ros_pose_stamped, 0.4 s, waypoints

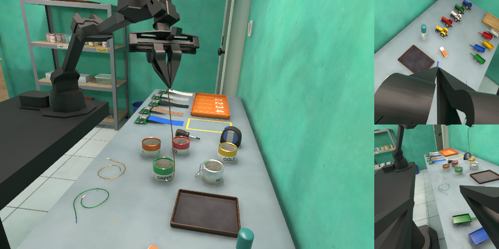R 307 -283 221, 14 95 -29, 99 -12 9, 66. L 547 66 287, 24 -56 -79, -92 -40 0, 1. Camera 624 -410 407, -6 91 -40, 99 10 7
right_pose: {position: {x: 0.3068, y: -0.2830, z: 0.2211}, orientation: {x: -0.585, y: -0.552, z: -0.469, w: 0.367}}
right_gripper: {position: 0.0660}
left_pose: {position: {x: 0.5473, y: 0.0657, z: 0.2873}, orientation: {x: 0.791, y: -0.518, z: 0.272, w: 0.179}}
left_gripper: {position: 0.0012}

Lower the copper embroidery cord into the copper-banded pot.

right_pose: {position: {x: 0.3067, y: -0.2830, z: 0.2211}, orientation: {x: -0.585, y: -0.551, z: -0.469, w: 0.366}}
left_pose: {position: {x: 0.5361, y: 0.1113, z: 0.3331}, orientation: {x: 0.798, y: -0.497, z: 0.292, w: 0.177}}
left_gripper: {position: 0.0009}
